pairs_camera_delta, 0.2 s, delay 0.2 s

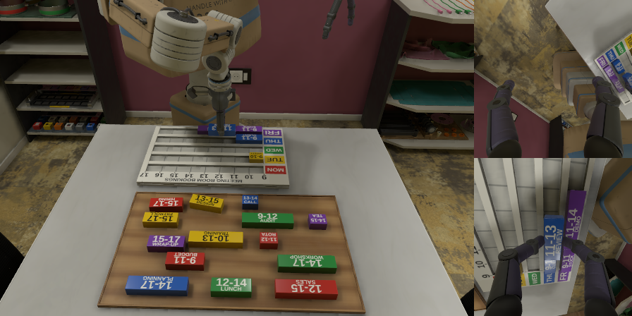R -44 -91 1056, 0 67 74, 3 -74 67, 24, tips 0 -20 146, 0 20 146. L 301 -386 1069, -1 78 63, -66 47 -59, 126, tips 0 75 146, 0 -74 147. Base. Camera 661, 0 -78 -63

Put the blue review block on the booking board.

R: position x=+0 y=+17 z=+14 rotation rx=+0.0 ry=+0.5 rz=-0.6 grip=-15 thumb thumb_x=+0 thumb_y=+17 thumb_z=-6 index index_x=+0 index_y=-25 index_z=-10 | L: position x=+0 y=+0 z=+0 rotation rx=+0.0 ry=+0.0 rz=+0.1
